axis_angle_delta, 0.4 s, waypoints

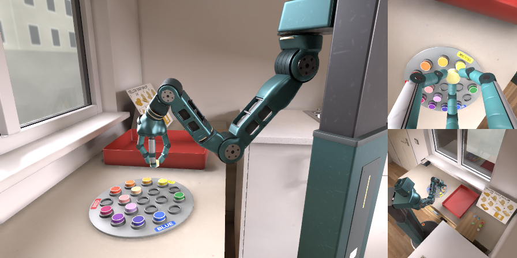R 294 413 918, 1 -1 -100, -86 -51 0, 25, tips 0 -20 153, 19 11 153, -18 10 152. Base. Camera -394 735 1239, 79 -55 -27, -58 -82 -1

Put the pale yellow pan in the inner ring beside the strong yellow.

position: -4.2 2.7 -3.8; rotation: 0.01 0.07 1.00 6.2; gripper: 1.0; thumb: 0.0 0.8 -0.3; index: -1.0 -0.6 -0.4; middle: 1.0 -0.4 -0.4
base: 0.0 0.0 0.0
